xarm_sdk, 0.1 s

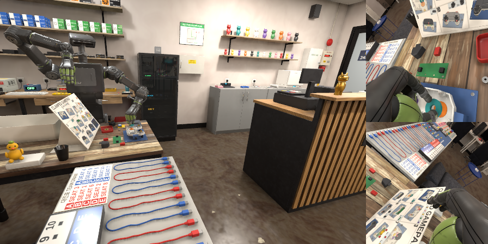R 424 -44 1106, 0 0 -100, 100 0 0, 96, tips 15 -12 123, 21 106 124, 4 106 125, -13 107 122, -28 104 102. L 537 292 821, -1 1 -100, -63 78 1, 6, tips 15 -31 124, 16 -60 125, 7 -45 64, -10 -43 57, -22 -42 51. Base. Camera 1747 138 1244, -86 40 -32, 41 91 4
right.set_servo_cartesian([424.1, -43.9, 1106.4, -179.9, 0.1, 90.0])
right.set_gripper_position(850)
right.move_thumb(15.0, -12.0, 123.1)
right.move_index(21.1, 105.6, 124.2)
right.move_middle(3.9, 106.3, 125.3)
right.move_ring(-12.5, 106.7, 121.6)
right.move_little(-28.1, 104.4, 102.2)
left.set_servo_cartesian([536.6, 292.1, 821.4, 179.3, 0.1, -141.0])
left.set_gripper_position(54)
left.move_thumb(15.0, -31.3, 123.9)
left.move_index(15.9, -60.1, 124.6)
left.move_middle(6.7, -44.5, 63.5)
left.move_ring(-10.1, -42.7, 56.6)
left.move_little(-21.9, -41.9, 51.3)
base.move(0.0, 0.0, 0.0)

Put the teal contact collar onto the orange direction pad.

right.set_servo_cartesian([424.0, -44.2, 1106.5, -179.9, 0.1, 90.0])
left.set_servo_cartesian([536.3, 293.3, 813.0, 179.2, 0.2, -141.0])
left.set_gripper_position(0)
left.move_thumb(16.3, -44.9, 119.7)
left.move_index(17.8, -47.9, 120.3)
left.move_middle(6.6, -44.6, 64.0)
left.move_ring(-10.4, -42.6, 57.0)
left.move_little(-21.1, -41.5, 52.1)
